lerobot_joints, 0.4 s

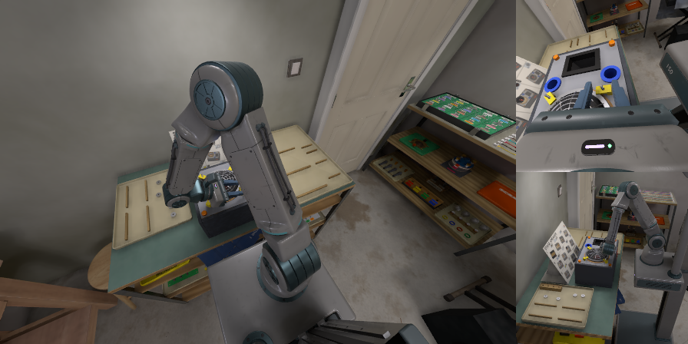R joints -6 29 36 133 -57 87 1, 364 27 1053, 7 -87 -49, -99 2 -17, 36. Torso joints 592. Base. Camera -7 118 1599, 58 -27 -77, -42 -91 0
{"j1.pos": -6.1, "j2.pos": 29.5, "j3.pos": 35.9, "j4.pos": 132.7, "j5.pos": -56.7, "j6.pos": 86.7, "j7.pos": 1.1, "grip.pos": 33, "t1.pos": 592.4, "forward.pos": 0.0, "left.pos": 0.0, "turn_left.pos": 0.0}

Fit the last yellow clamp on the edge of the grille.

{"j1.pos": -2.8, "j2.pos": 23.3, "j3.pos": 36.9, "j4.pos": 130.8, "j5.pos": -51.0, "j6.pos": 85.1, "j7.pos": -1.3, "grip.pos": 26, "t1.pos": 592.4, "forward.pos": 0.0, "left.pos": 0.0, "turn_left.pos": 0.0}
